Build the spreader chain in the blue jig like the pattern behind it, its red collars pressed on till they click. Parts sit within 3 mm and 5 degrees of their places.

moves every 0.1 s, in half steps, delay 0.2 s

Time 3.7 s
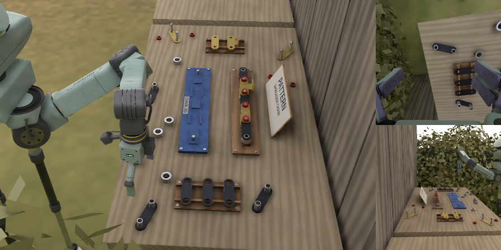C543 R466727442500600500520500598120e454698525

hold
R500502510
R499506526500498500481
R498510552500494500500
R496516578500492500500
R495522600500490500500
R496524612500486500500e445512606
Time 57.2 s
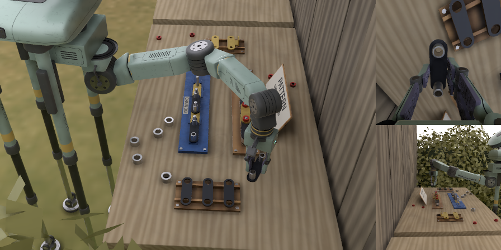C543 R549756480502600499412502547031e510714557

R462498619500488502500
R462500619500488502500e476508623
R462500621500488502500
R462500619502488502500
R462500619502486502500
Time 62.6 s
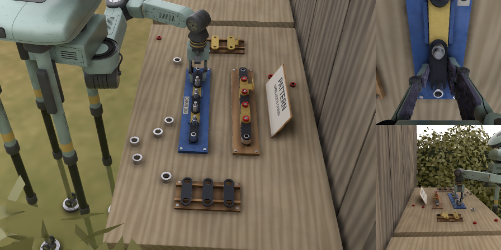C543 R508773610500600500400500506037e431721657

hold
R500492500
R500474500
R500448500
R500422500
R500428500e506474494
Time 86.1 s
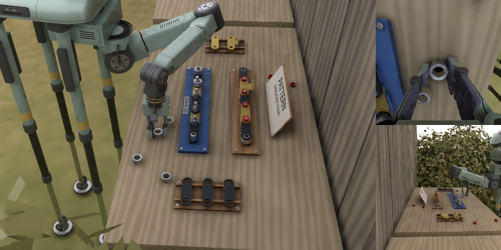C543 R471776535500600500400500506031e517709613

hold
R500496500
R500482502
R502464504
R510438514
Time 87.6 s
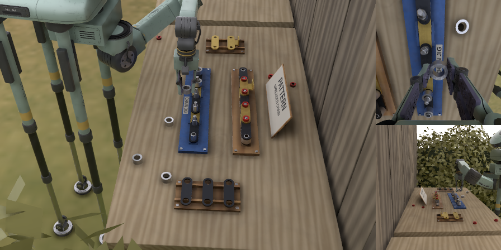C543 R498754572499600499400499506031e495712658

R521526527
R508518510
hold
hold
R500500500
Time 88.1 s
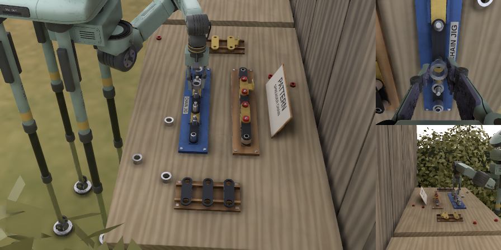C543 R506759582500600500400500506031e485715668

R502504500
R502508498
R500510498
R500510500
R500510500
R500510500
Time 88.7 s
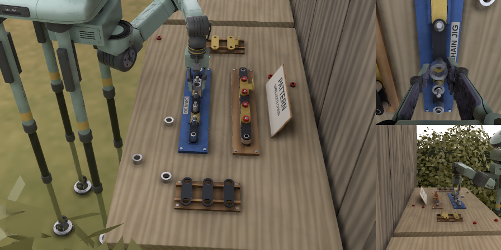C543 R506761582500600500400500506031e485716668

R500510500
R500510500
R500510500
R500510500
R500510500
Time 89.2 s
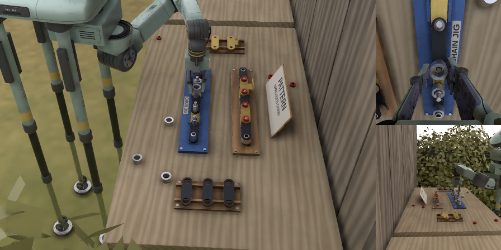C543 R506763582500600500400500506031e485717669

R500510500
R500510500
R500510500
R500510500
R500510500
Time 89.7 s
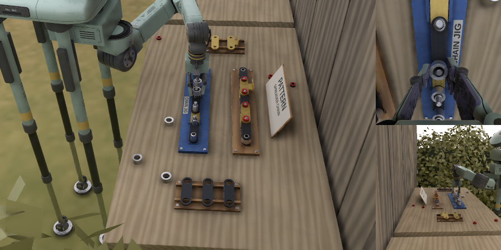C543 R506766582500600500400500506031e486719669

R500510500
R500510500
R500510500
R500510500
hold
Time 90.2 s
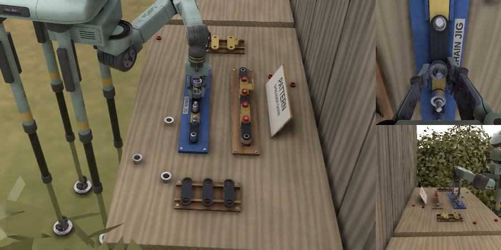C543 R506769582500600500400500506031e486720669

hold
R500500500
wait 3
R500500500500500500512
hold
hold
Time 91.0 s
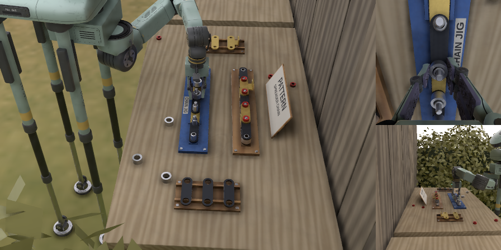C543 R506770582500600500400500506031e486720669

hold
hold
hold
R500496500
R500484500
R500466500
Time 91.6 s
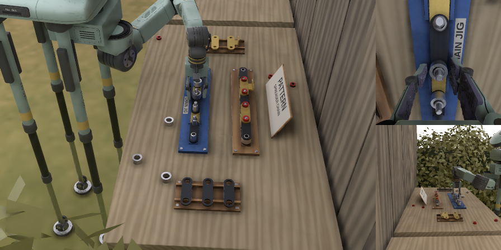C543 R506770582500600500400500506043e486720669

R500442500
R490432486500500500504
R465446457
R444468430
R433488416
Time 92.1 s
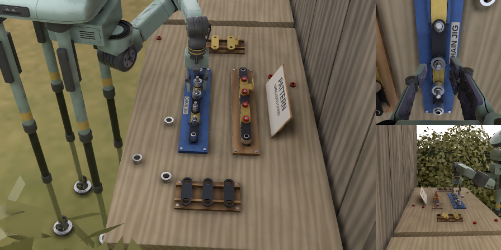C543 R506761582500600500400500506043e486715667

R431502416
R431516414e565480412
R440530424e565500412
R454548443e558520428
R471554465e548540450
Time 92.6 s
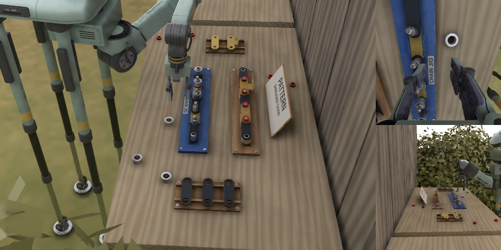C543 R488756559501600501400501506047e499702648

R485548484e529538475
R496532494
hold
R500502500
hold
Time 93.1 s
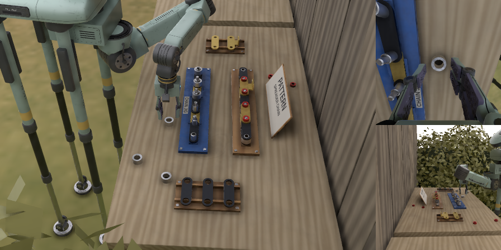C543 R481768550500600500400500506047e510708636

hold
R498510500
R498518502
R500526502
R500530502
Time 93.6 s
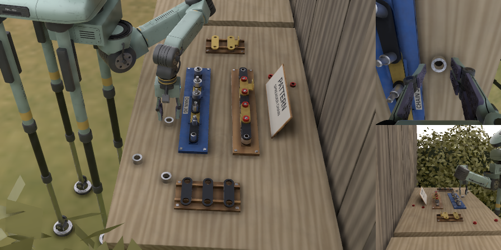C543 R481769550500600500400500506047e510709636

R500524500
R500516500
R500508500
hold
R500500500
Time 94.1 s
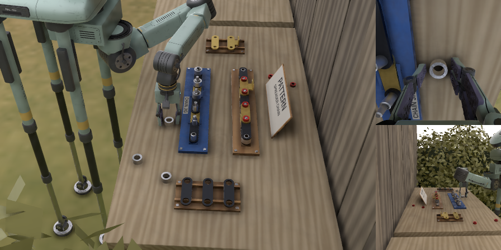C543 R481776550500600500400500506047e511711636

R500500500500500500473
hold
hold
hold
hold
hold
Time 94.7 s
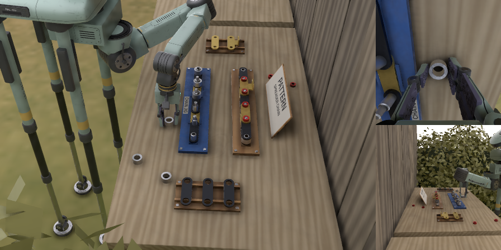C543 R481776550500600500400500506034e511711636

hold
hold
R500494500
R500480500
R502462500
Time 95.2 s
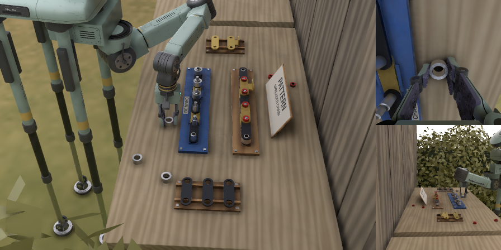C543 R481776550500600500400500506031e511711636

R504442502
R514428508
R535422517
R557438530
R577468540
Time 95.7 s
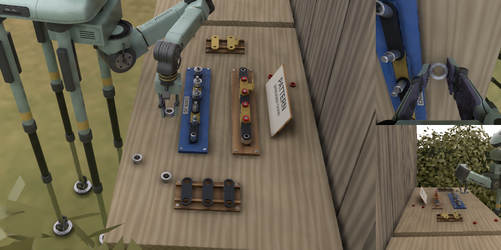C543 R481765551500600500400500506031e508707638

R583492543
R573508538
R553516528e479506529
R528522515e481488519
R512520506e488488508
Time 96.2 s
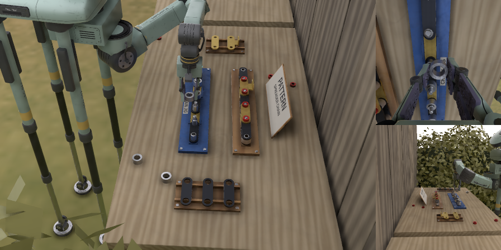C543 R501755561499600499400499506031e503713650

hold
hold
hold
R500502500
R500506500
R500510500
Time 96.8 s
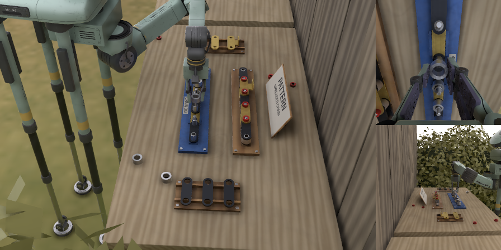C543 R505759563500600500400500506031e500711652

R500510500
R500510500
R500510500
R500510500
R500510500
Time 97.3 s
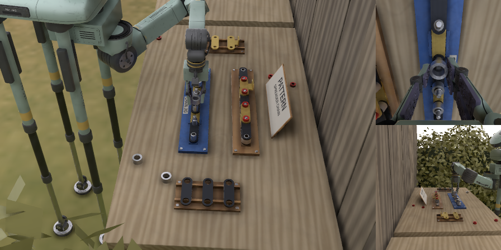C543 R505761563500600500400500506031e500712653

R500510500
R500510500
R500510500
R500510500
R500510500
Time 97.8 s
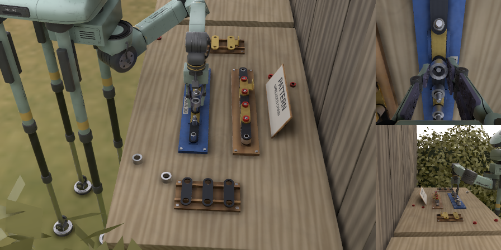C543 R505764563500600500400500506031e501713653

R500510500
R500510500
R500510500
R500510500
R500512500
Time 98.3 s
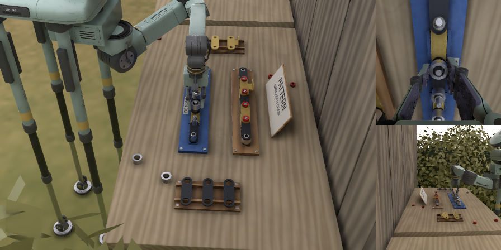C543 R505767563500600500400500506031e501715653

R500512500
R500510500
R500506500
hold
hold
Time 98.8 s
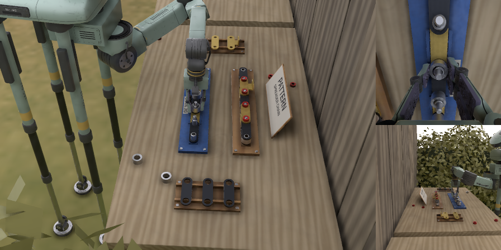C543 R505770563500600500400500506031e501716653

R500500500
hold
hold
hold
R500500500500500500512
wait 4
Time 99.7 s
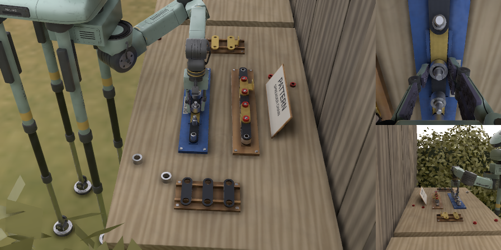C543 R505770563500600500400500506039e501716653

hold
R500494500
R500480500
R498460498
R496434494
R481426477500500500504
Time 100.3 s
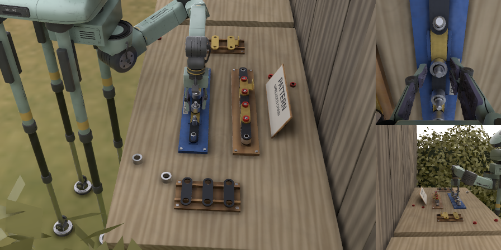C543 R505767563500600500400500506043e501715653

R452452443
R431482416
R423496406e551474392
R421500406e552490382
R419500405e550502368
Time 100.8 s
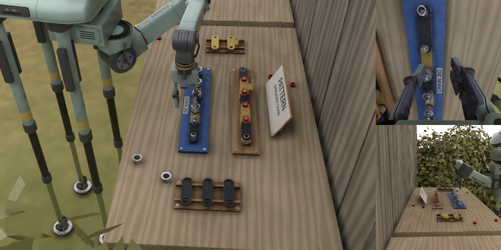C543 R494755549500600500400500506047e505704641

R419500405e536500363
R419502403e527506357
R421504404e513506357
R423510406e500506364
R429522414e494524372
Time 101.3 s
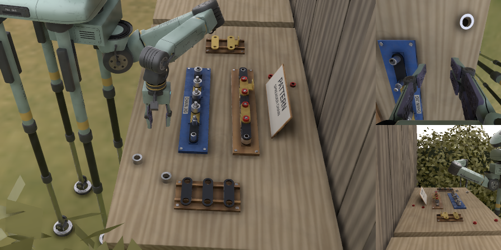C543 R471755523500600500400500506047e516702604

R442546430e493532396
R460558453e494526434
R481552479
R496536494
R500518498
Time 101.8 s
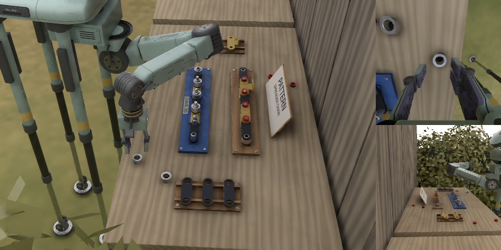C543 R456765504500600501400500506047e515707573

R500504500
hold
hold
R500516500
R500532502
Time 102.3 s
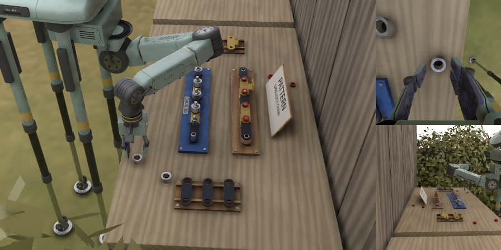C543 R456768504500600500400500506047e515709572

R500536502
R500530500500500500473
R500516500
hold
R500500500
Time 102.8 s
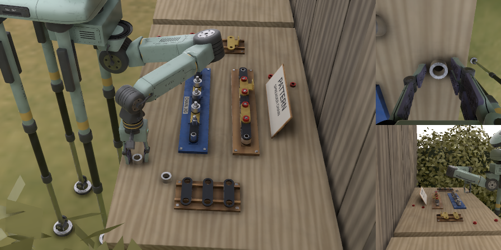C543 R456776504500600500400500506045e516712572

hold
hold
hold
hold
R500498500
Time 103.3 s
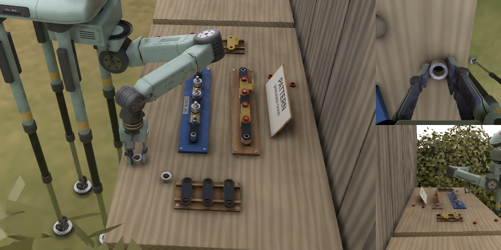C543 R456776504500600500400500506031e516712572

R500486500
R502468502
R510444508
R523430517
R543428537
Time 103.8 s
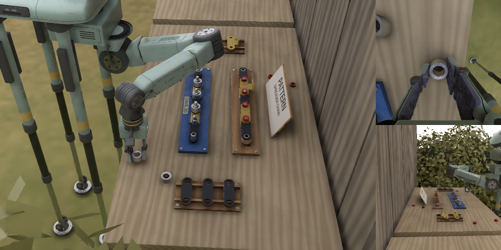C543 R456771505500600500400500506031e516711572

R564436552e515496582
R580456565
R584480569
R588492573
R588500573
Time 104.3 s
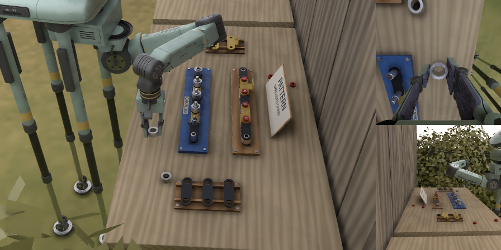C543 R472755518500600499400500506031e518708591

R590502573e486504613
R588502571e477498607
R578506564e477504589
R566512552e472494573
R541520533e479492545
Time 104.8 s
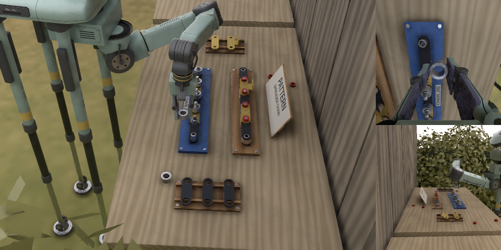C543 R494754536500600499400500506031e516712621

R519522517
R506514504
R502506500
hold
hold
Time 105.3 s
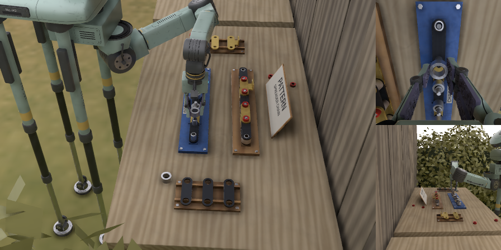C543 R504759544500600500400500506031e512713633

hold
R500504502
R498508502
R498510502
R500510500
R500510500
R500510500
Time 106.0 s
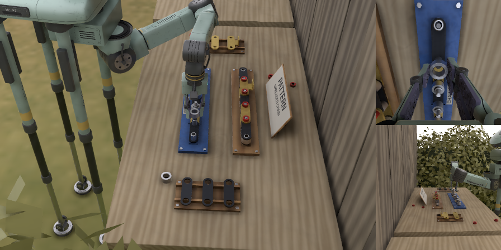C543 R504761544500600500400500506031e513713633

R500510500
R500510500
R500510500
R500510500
R500510500
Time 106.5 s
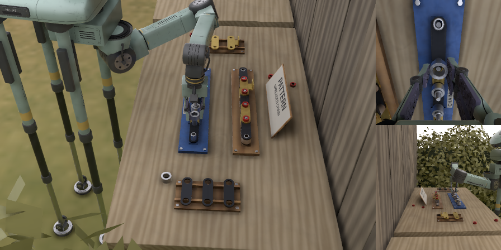C543 R504764544500600500400500506031e513715633

R500510500
R500510500
R500510500
R500510500
R500510500
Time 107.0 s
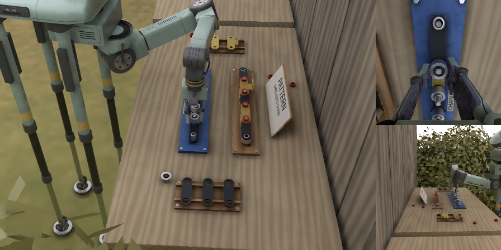C543 R504767544500600500400500506031e513716633

R500510500
R500510500
R500508500
R500508500
hold
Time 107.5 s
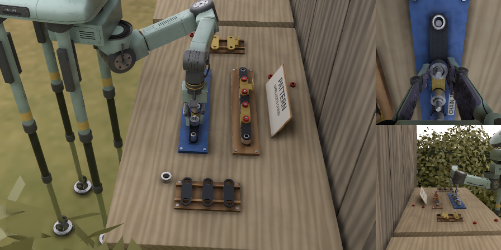C543 R504770544500600500400500506031e513718634

R500502500
hold
hold
R500502500500500500512
hold
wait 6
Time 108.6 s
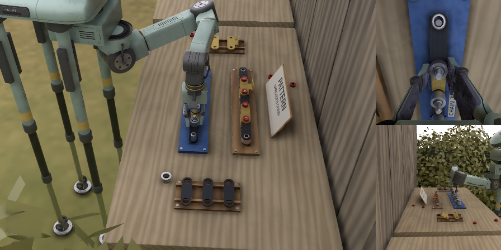C543 R504771544500600500400500506034e514718634

R500492500
R500480500
R500458500
R500434500
R493430480500496500504
